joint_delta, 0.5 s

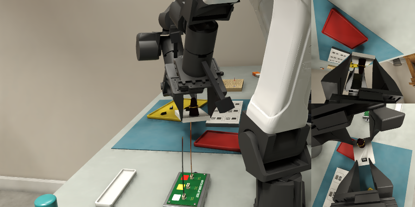R joints 35 21 103 52 50 95, 275 28 86, -33 55 -76, 85 52 0, 30. L joints 48 -18 133 34 86 -11, 238 94 71, 28 -43 -86, 86 51 3, 59. Camera 36 765 298, 39 -88 -27, -92 -38 -8

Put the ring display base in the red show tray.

R492495487523501487503 L500500500500500500490
